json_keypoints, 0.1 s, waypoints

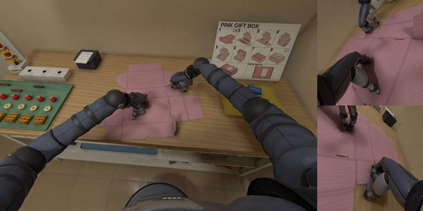R 651 -190 -5, -2 -4 -100, 56 83 -5, 6, tips 14 18 107, 20 35 72, 6 43 74, -10 40 66, -22 39 60. L 529 23 14, 2 -1 -100, -78 62 -2, 96, tips 13 9 124, 21 -100 126, 4 -105 124, -13 -102 122, -28 -101 104. Base. Head -8 54. Camera 118 -11 602, 58 -8 -81, -14 -99 0
{"right": {"points": [654.0, -185.1, 114.6, 644.0, -201.4, -4.6, 658.7, -179.5, -5.9], "thumb": [14.4, 17.8, 107.0], "index": [19.7, 34.9, 71.9], "middle": [6.2, 43.5, 74.2], "ring": [-9.9, 40.2, 66.1], "little": [-21.5, 39.0, 60.0]}, "left": {"points": [526.1, 23.5, 134.3, 483.3, 58.5, 13.1, 574.3, -13.3, 15.6], "thumb": [13.5, 9.4, 123.6], "index": [20.7, -100.0, 125.9], "middle": [3.9, -104.8, 123.8], "ring": [-12.5, -101.9, 121.6], "little": [-28.2, -101.3, 104.0]}, "base": [0.0, 0.0, 0.000], "head": [-0.140, 0.944]}

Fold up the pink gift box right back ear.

{"right": {"points": [656.3, -181.7, 116.0, 645.7, -197.5, -3.2, 660.2, -175.9, -4.5], "thumb": [16.2, 19.1, 106.1], "index": [19.8, 34.9, 71.8], "middle": [6.4, 43.7, 74.4], "ring": [-10.3, 40.1, 67.4], "little": [-21.3, 39.0, 60.1]}, "left": {"points": [529.8, 24.1, 116.7, 486.8, 58.0, -1.6, 566.8, -4.7, -4.9], "thumb": [15.0, 6.6, 124.5], "index": [20.7, -100.8, 125.8], "middle": [3.8, -101.1, 125.5], "little": [-28.1, -101.4, 104.2]}}
